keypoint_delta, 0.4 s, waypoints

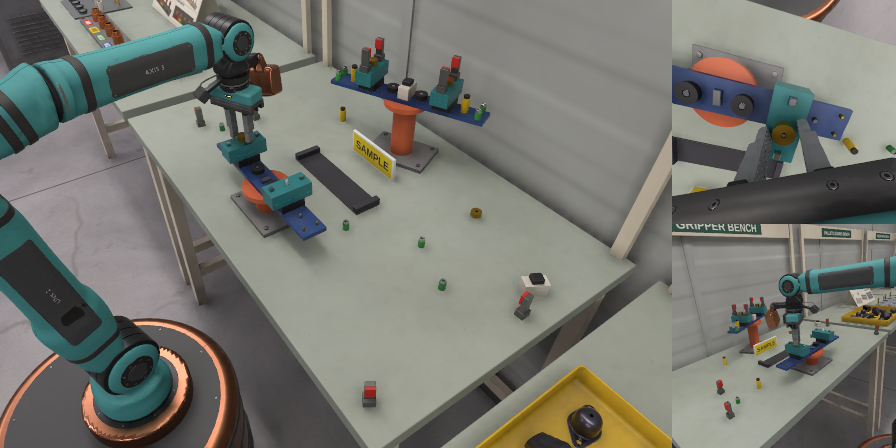R -217 632 1001, 0 100 0, -88 0 47, 32. Base. Camera 787, 0 67 74, 100 0 0

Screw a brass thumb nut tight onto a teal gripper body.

R501500500472500515527500484 B500500500
